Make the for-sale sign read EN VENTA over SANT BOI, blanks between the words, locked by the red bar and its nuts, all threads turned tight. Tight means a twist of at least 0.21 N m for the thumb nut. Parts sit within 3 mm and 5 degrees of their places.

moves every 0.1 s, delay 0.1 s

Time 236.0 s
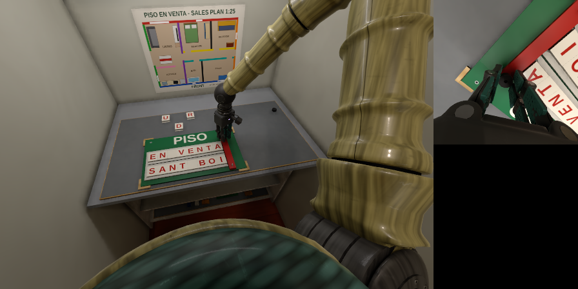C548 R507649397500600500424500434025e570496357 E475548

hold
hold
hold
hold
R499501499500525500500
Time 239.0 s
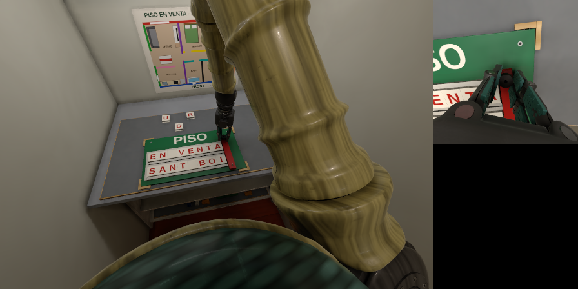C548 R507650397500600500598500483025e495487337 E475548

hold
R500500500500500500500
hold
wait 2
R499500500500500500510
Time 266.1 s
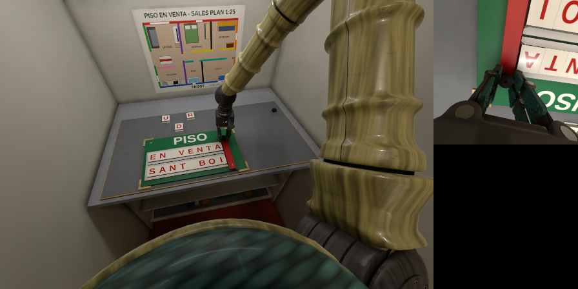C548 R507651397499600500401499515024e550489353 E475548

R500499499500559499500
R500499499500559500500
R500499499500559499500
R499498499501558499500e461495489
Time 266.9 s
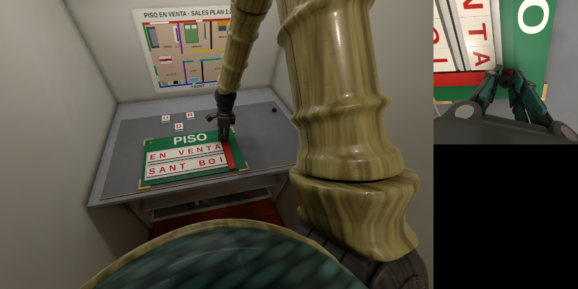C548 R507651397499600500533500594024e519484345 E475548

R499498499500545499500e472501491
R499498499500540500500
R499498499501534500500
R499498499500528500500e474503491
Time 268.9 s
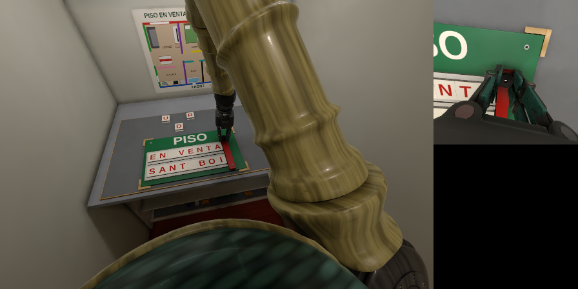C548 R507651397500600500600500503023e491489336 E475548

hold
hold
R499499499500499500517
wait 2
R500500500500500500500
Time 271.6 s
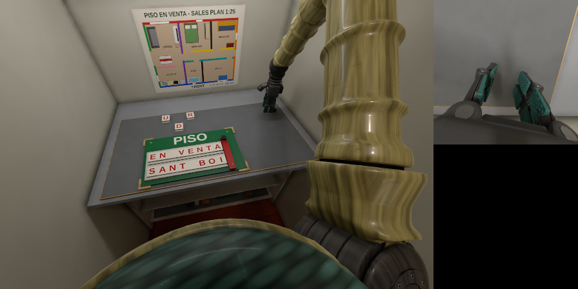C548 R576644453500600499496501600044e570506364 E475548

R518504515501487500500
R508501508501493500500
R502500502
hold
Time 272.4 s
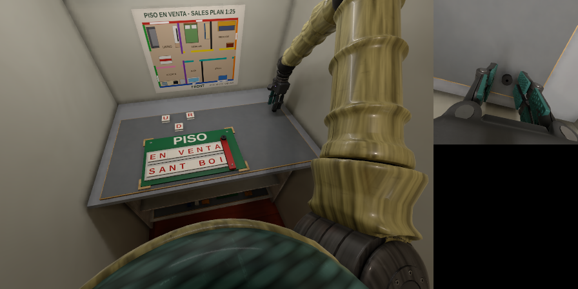C548 R584647460500600500478500598044e576512367 E475548

R506509505
R505511504
R504512502
R502512501
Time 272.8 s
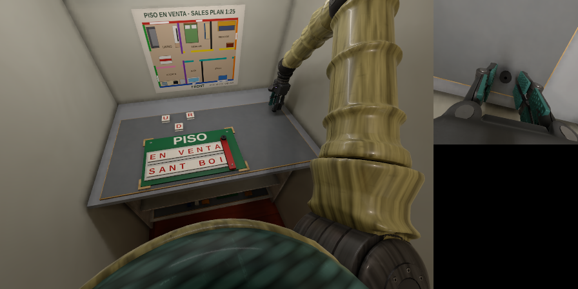C548 R587651461500600500479500598044e577516369 E475548

R500511501
R499508500
R499504499
R499501499
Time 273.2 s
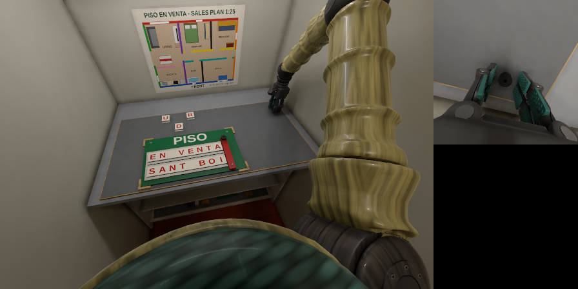C548 R587656462500600500479500598044e576519370 E475548

R499499499500500500475
R499499500
hold
hold
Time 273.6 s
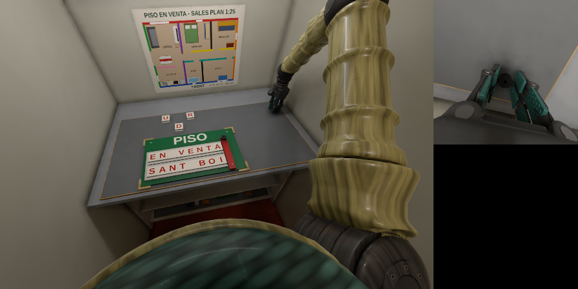C548 R587656462500600500479500598025e576519370 E475548

R500498499
R500494499500500499493
R499487499500500499504
R498479497500499500500
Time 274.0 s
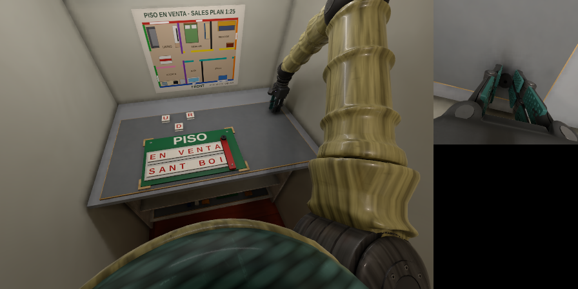C548 R587654462500600500479500598025e576517369 E475548

R496475492500497500500e505481489
R489476482500493500500
R481479472500489500500
R473487461500484500500
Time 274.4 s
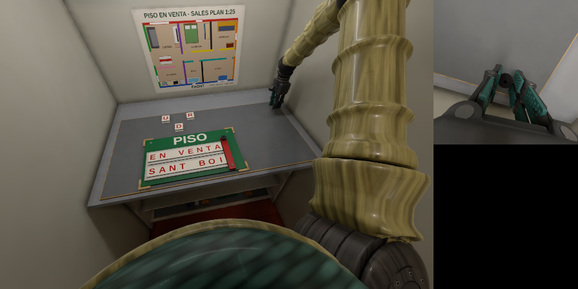C548 R582644455500600501469499595025e576507363 E475548

R468494453499480500500
R465498448499478500500
R464500447499478500500e497473479
R464500446499477500500e497475480
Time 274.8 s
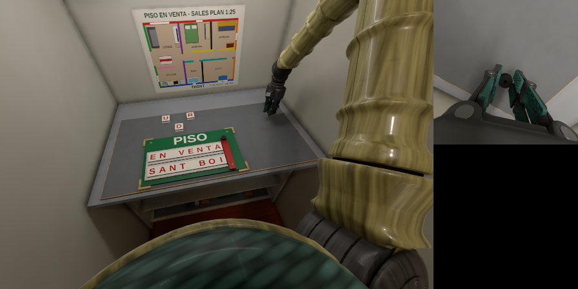C548 R568643434500600501441499581025e575493354 E475548

R464500446499477500500e495477481
R463500447499477500500e492479483
R463500447499478500500e489481484
R464500447499478500500e487482484
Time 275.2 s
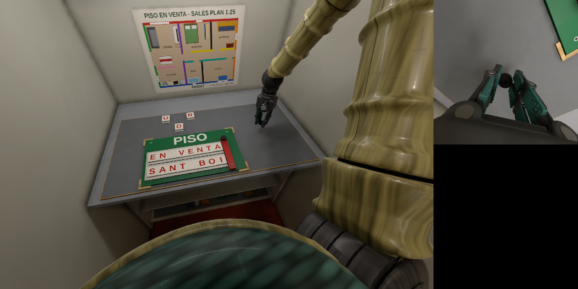C548 R553643411500600501417500556025e571484346 E475548

R464500447499477500500e485483485
R464500447499477500500e483484487
R464500447499478500500
R464500447499478500500
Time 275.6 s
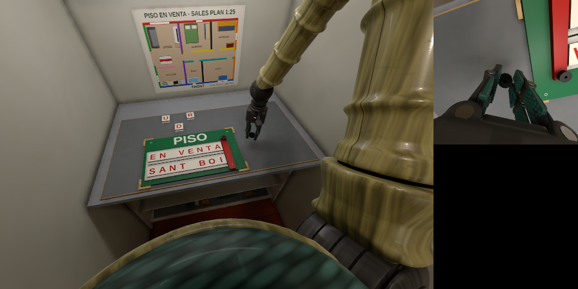C548 R537643388501600501403500525025e561476340 E475548

R464500447499478500500
R465502449499478500500
R466503451499479500500
R472505459499482501500
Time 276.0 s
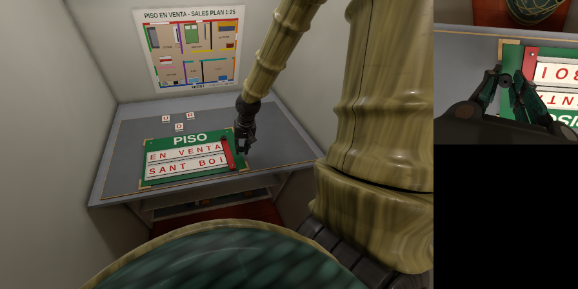C548 R522644366501600501400501493025e545471334 E475548

R478505468499486501500
R487505481499492500500
R493504491500496500500
R497503497
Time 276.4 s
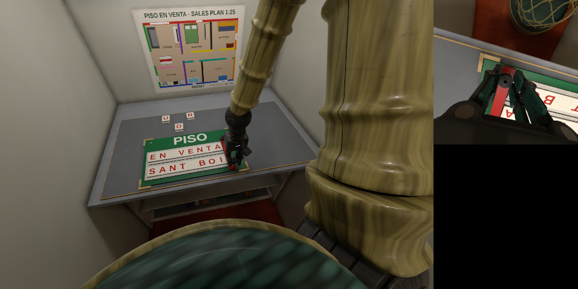C548 R516646356501600500402501479025e536471333 E475548

R499502500
R500501501
hold
hold
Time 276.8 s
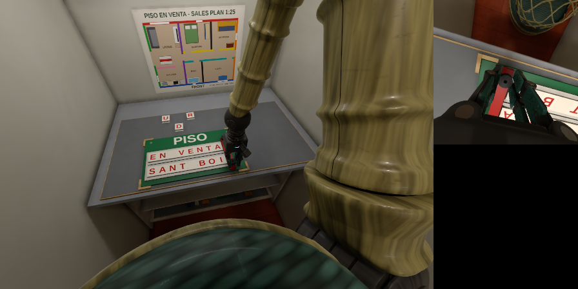C548 R516646356500600500402500479025e535471333 E475548

R500500500
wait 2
R500500500
hold
R500500500
hold
R500500500
hold
R499501500500499500500
R498503499500498500500
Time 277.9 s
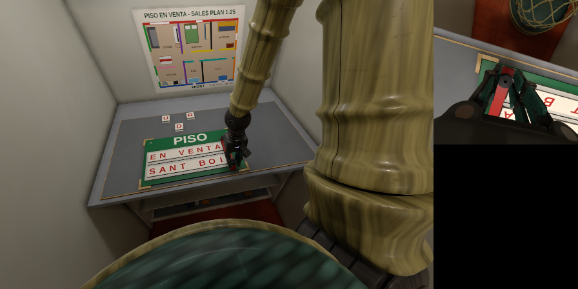C548 R516646356500600500402500479025e535471334 E475548

R498504499500495500500
R499504499500491500500e505504506
R500503500500486500500e508504506
R501503500499483500500
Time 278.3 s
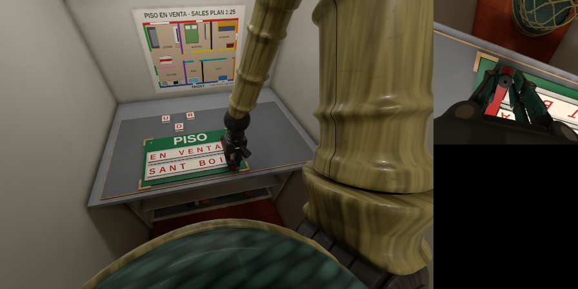C548 R515648356500600501405500469025e536473336 E475548

R501504499499482500500
R500503500500482500500
R499502500500483500500
R499502500500485500500
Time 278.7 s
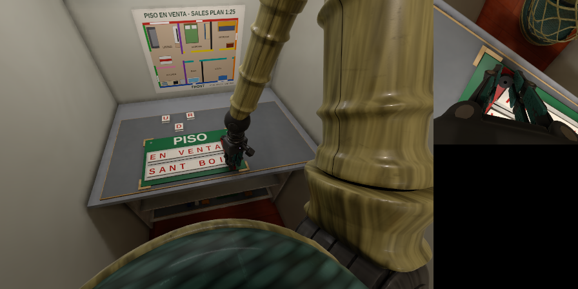C548 R515649356500600500417500445025e539474338 E475548

R500503500500490500500
R500503500
R499504500
hold
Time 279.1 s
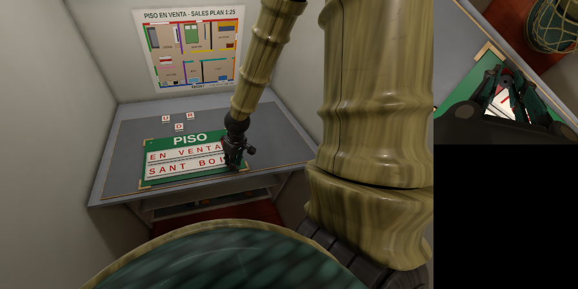C548 R515650356500600500424500435025e539475339 E475548

hold
hold
R500503500500525500500
R499503500500550500500
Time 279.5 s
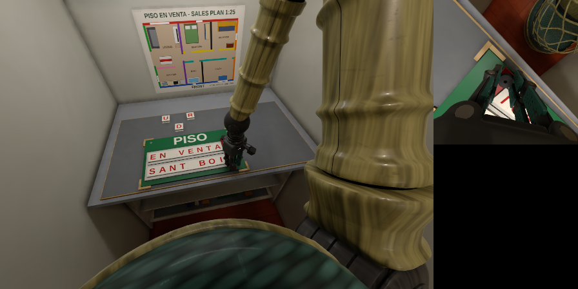C548 R515650356500600500422500438025e537474338 E475548

R499503500501560500500
R499503500501561500500
R500502500500561500500
R500502500500561500500
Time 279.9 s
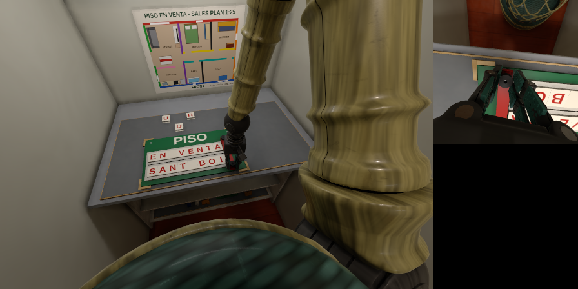C548 R515650356500600500402500520025e528474335 E475548

R500502500501561500500
R500502499501561500500
R500502499500561500500
R500502499500561501500
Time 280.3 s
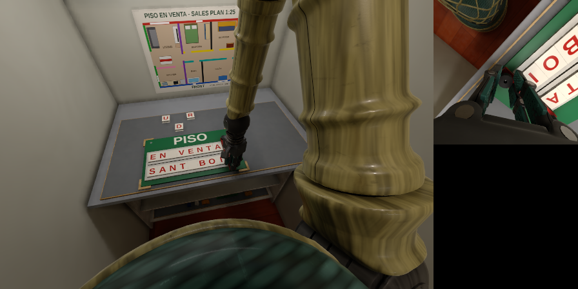C548 R515650356500600500454500589025e521474333 E475548

R500502499500562500500
R500502499500562500500e488502498
R499502498500561500500
R499502498500561500500
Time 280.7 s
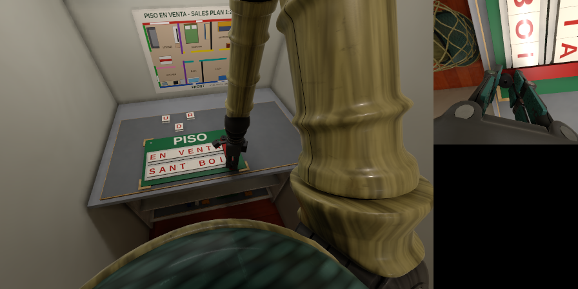C548 R516650356500600500540500591025e516474331 E475548

R499502498500561500500
R499502498500561500500e484503497
R498502498500561501500
R498501498500557501500
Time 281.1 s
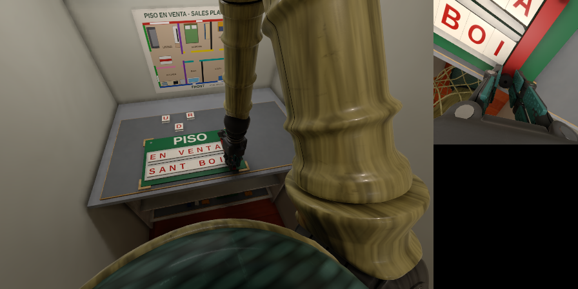C548 R516650356501600500597499526025e509474329 E475548

R498501498500537501500
hold
hold
hold
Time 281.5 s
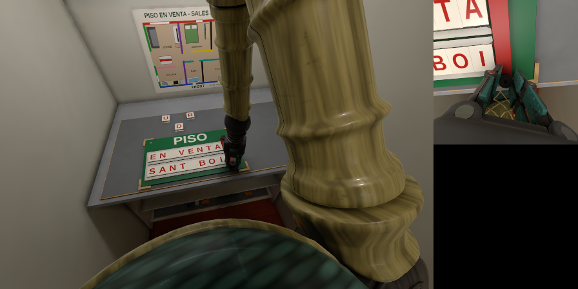C548 R516650356500600501599500484025e504475327 E475548

R500500500500500500500
hold
hold
hold
